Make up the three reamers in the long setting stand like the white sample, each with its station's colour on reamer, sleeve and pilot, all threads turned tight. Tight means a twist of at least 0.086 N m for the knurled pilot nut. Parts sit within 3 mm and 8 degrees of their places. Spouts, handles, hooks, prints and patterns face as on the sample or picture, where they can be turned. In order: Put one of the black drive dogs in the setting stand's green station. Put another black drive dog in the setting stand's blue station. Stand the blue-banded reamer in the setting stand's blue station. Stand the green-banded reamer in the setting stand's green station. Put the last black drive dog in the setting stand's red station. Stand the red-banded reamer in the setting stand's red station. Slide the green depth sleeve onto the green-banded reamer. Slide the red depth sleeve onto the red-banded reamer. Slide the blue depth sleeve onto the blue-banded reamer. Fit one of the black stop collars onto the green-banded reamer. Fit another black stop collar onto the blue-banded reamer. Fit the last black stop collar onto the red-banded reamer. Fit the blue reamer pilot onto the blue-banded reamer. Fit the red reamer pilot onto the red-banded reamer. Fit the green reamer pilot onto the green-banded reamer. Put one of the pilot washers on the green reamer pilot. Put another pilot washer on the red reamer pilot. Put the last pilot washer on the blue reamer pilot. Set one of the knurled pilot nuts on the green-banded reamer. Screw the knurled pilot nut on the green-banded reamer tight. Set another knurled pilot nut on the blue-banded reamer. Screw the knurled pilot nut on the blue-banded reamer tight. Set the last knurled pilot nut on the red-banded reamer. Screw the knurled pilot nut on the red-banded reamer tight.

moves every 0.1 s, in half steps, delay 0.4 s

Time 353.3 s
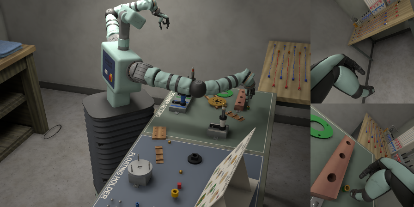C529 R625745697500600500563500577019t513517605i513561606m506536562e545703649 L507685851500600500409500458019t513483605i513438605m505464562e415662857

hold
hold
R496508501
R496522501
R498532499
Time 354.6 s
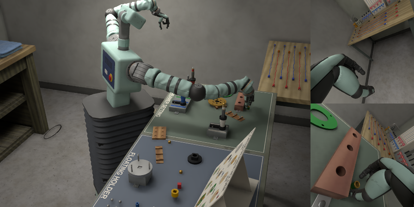C529 R625757697500600500563500577019t513517605i513561606m506536562e544709651 L507685851500600500409500458019t513483605i513438605m505464562e415662857

Rt500503500i500496500
Rt500505500i500494500
Rt500505500
Rt500505500i500494500
Rt500504500i500494500
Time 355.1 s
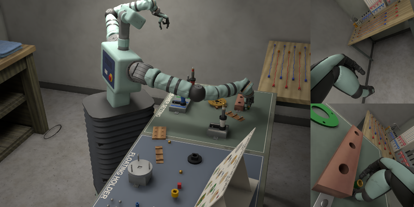C529 R625758697500600500563500577019t513517605i513561606m506536562e544710651 L507685851500600500409500458019t513483605i513438605m505464562e415662857

Rt500504500i500494500
Rt499504500i500493500
Rt500505500i501493500
Rt500502499i501496499
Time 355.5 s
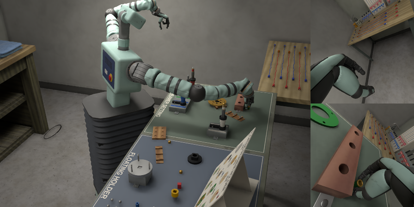C529 R625758697500600500563500577010t513523605i513554606m506536562e544710651 L507685851500600500409500458019t513483605i513438605m505464562e415662857

Rt501506498i501493497m500500499
Rt501509497i501491496m500500497
Ri501492497
Rt501510497i502491497m500500497
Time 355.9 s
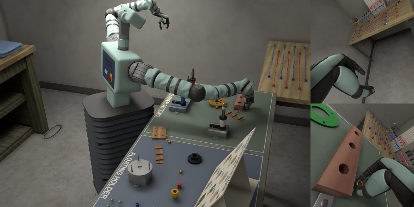C529 R625758697500600500563500577005t513525605i513550607m506536562e544710651 L507685851500600500409500458019t513483605i513438605m505464562e415662857

Rm500500497
Rt501509498
R498494501
R498482501m500500497
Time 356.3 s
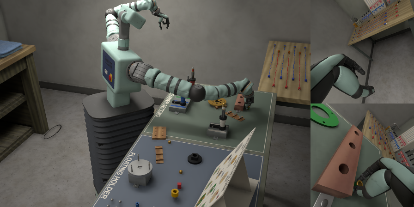C529 R625758697500600500563500577004t513525604i513548606m506536560e544710651 L507685851500600500409500458019t513483605i513438605m505464562e415662857

R498466499
R498442499
R496420501m500500498
R489412507
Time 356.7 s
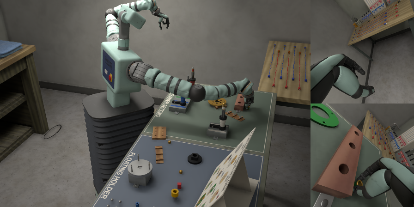C529 R625758697500600500563500577004t513525604i514548606m506536557e544709651 L507685851500600500409500458019t513483605i513438605m505464562e415662857

R477412516500502500500
R456428536500504500500m500501499
R435448552500506500500e487466473
R423470562500508500500e485472473
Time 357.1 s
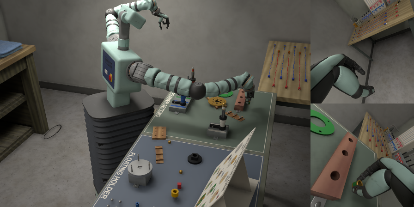C529 R625745697500600500564500577004t513525605i514548606m506536554e544702649 L507685851500600500409500458019t513483605i513438605m505464562e415662857

R416488567502508501500e489484482
R416498567502506501500e496490493
R416498567501506502500t502509497i500491497
R419498569501508502500
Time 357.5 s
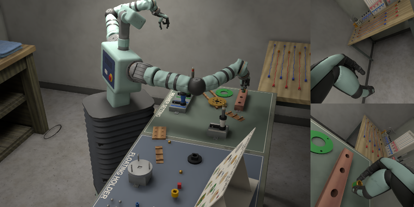C529 R616732704501600499566500575005t513525605i514548606m506537553e542696644 L507685851500600500409500458019t513483605i513438605m505464562e415662857

R419498569501508502500
R418498567501506502500
R423498562501506502500
R440496549502506499500
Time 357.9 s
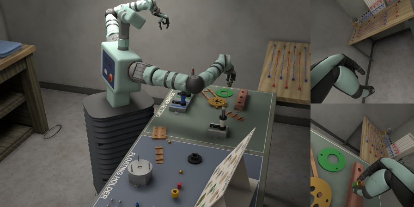C529 R596731721501600500571500571005t513526604i513549606m506537553e541692642 L507685851500600500409500458019t513483605i513438605m505464562e415662857

R461496531502504499500
R479498514
R492498502501500502500
hold
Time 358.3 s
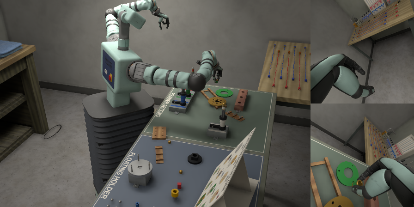C529 R580731735500600499574500567004t514526604i513549606m506537553e544692647 L506685852500600500409500458019t513483605i513438605m505464562e415662857

hold
B500500499
B500500492
B500500479
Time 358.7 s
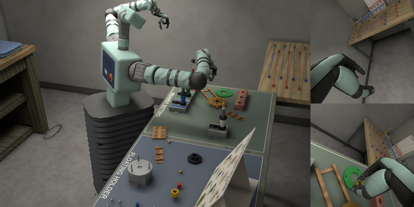C529 R576731738500600500575500566004t514526604i513549606m506537553e545692649 L506685852500600500409500458019t513483605i513438605m505464562e415662857

B500500465
B500501452
B500501441
B500501433
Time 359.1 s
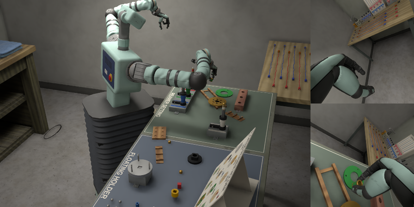C529 R576731735500600500576500565004t514526604i513549606m506537553e543692645 L508685850500600500408500460019t513483605i513438605m505464562e419662858

B500501429
Rt500509498 B500501429
B501500431
B501500436
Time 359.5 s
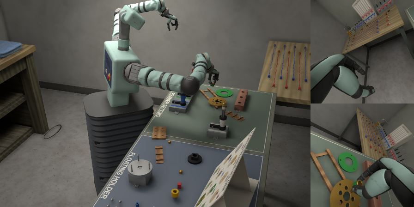C529 R575731714500600500585500552004t514526604i513549606m506537553e527692629 L527685838500600500403500475019t513483605i513438605m505464562e441662859

B500500445
B500501458
B500501471
B500500486
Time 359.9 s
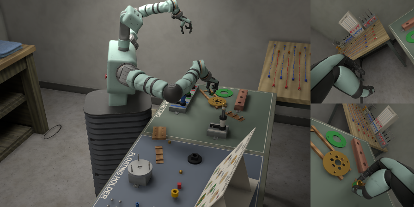C529 R570731688500600500594500535004t514526604i513549606m506537553e509692616 L546685819500600500400500493019t513483605i513438605m505464562e462662857

hold
hold
hold
hold
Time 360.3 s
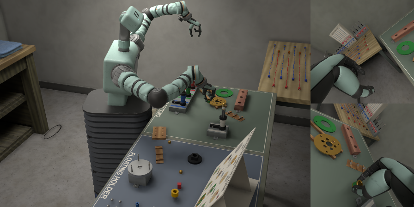C529 R563731670500600500598500521004t514526604i513549606m506537553e493692607 L557685803500600500400500507019t513483605i513438605m505464562e480662852

hold
R498480499
R498460501
R496434501
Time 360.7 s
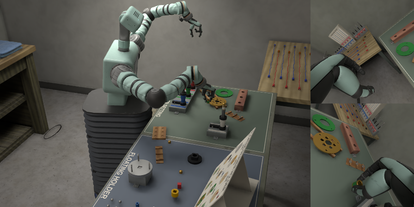C529 R563731670500600500598500521004t514526604i513549606m506537553e493692607 L558685803500600500400500507019t513483605i513438605m505464562e480662852

R495412505
R488406526500502500500
R478414551500504500500
R469440572500506500500
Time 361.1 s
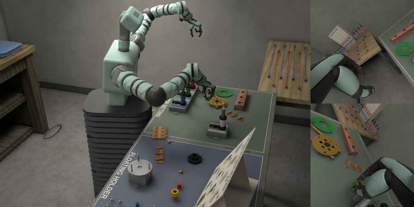C529 R563723670500600500598500521004t514526604i513549606m506537553e493688607 L557685803500600500400500507019t513483605i513438605m505464562e480662852

R465468588500508500500t499509498i502490497
R463486595500508500500
R461494595500508500500
R460496593500508500500
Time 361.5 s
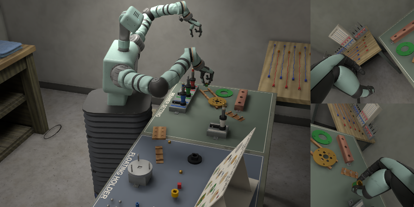C529 R559706680500600500598500519004t514526604i513549606m506537553e498678613 L557685803500600500400500507019t513483605i513438605m505464562e480662852

R460496593500506500500
R460498593502506499500
R460498593502508499500
R463496588500508500500
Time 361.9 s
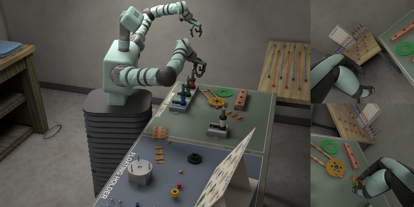C529 R551705701500600500599500512005t512526605i514548606m506537553e508670626 L558685803500600500400500507019t513483605i513438605m505464562e480662852

R468500577501506502500t502509498e523480579
R478522551502504499500
R488540524
R493528506
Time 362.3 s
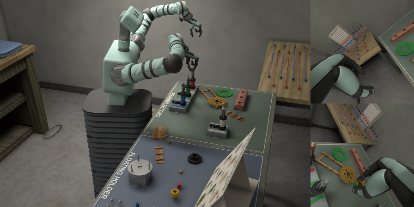C529 R544705719500600499600500507005t512526605i514548606m506537553e514664640 L557685804500600500400500507019t513483605i513438605m505464562e480662852

hold
hold
hold
R498502499
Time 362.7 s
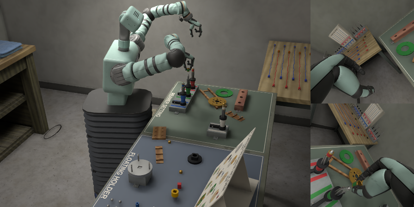C529 R540711729500600500600500505005t513526605i514548606m506537553e518663653 L558685804500600500400500507019t513483605i513438605m505464562e480662852

R501508498
R501512496
R501512496
R499512496
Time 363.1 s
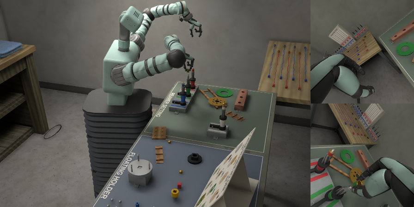C529 R540711729500600500600500505005t513526605i514548606m506537553e518663653 L557685804500600500400500507019t513483605i513438605m505464562e480662852

R498514499
R498516499t503509497i501491497
R498516499
R497518497
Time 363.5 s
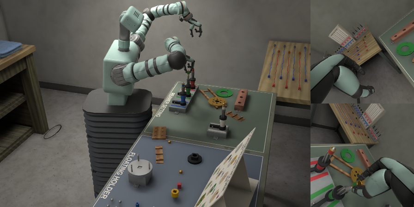C529 R541715729500600500600500505005t513526605i514548606m506537553e519665653 L558685803500600500400500507019t513483605i513438605m505464562e480662852

R497518497
R498514499t500509498
R498508499
R498502499
